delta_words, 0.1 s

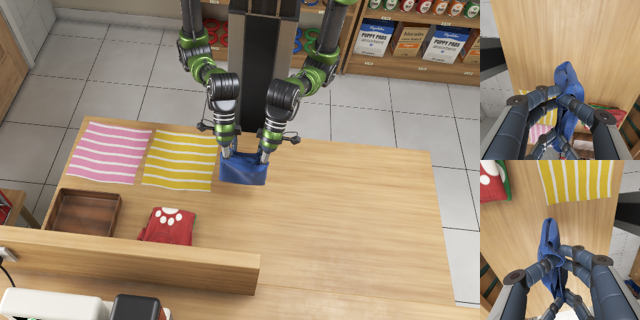R 10 1112 780, 14 99 7, 14 -8 99, 0, tips 0 -6 142, 12 7 145, -12 6 145. L 111 1111 765, -12 99 11, -16 9 -98, 0, tips 0 6 142, 12 -7 144, -12 -7 145. Base. Camera 1356, 3 83 56, 100 -4 0

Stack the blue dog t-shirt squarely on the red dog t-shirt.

R away 1t500513493i500488495m500489494 L away 1t500488494i500511495m500512495 B533451497
